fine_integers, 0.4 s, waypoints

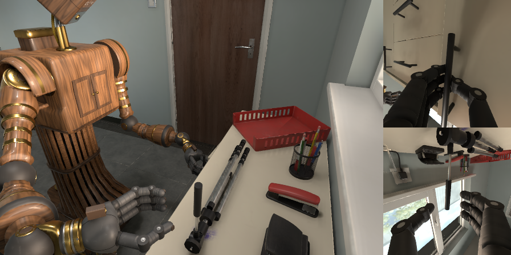R 774 -433 532, 73 69 0, -69 73 0, 51, tips 0 -35 145, 23 34 146, 0 34 146, -23 34 146. L 666 74 223, 79 -57 -24, 59 81 -1, 0, tips 0 6 143, 23 -4 146, 0 -6 147, -23 5 142. Camera 975 -704 911, -38 79 -48, 90 43 -1
77381,-43284,53175,-5943,14893,5905,5110,0,-3498,14467,2303,3382,14630,0,3382,14630,-2303,3383,14630,66583,7450,22288,5615,17480,-4484,0,0,634,14340,2303,-389,14605,0,-591,14664,-2303,464,14169

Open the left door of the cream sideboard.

77234,-43262,53308,-5947,14884,5893,5150,0,-3542,14472,2303,3418,14635,0,3418,14635,-2303,3418,14635,57598,9846,22225,7819,16837,-6184,0,0,-1666,12840,2303,926,14001,0,1076,13879,-2303,950,13943
